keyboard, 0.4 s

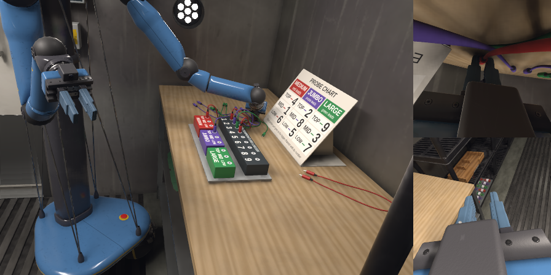R -233 273 611, 58 37 -73, -78 0 -63, 27. L 299 563 1451, 19 64 75, -97 0 24, 11. Base. Camera 581, 4 44 89, 100 -10 0

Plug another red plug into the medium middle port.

L> z16
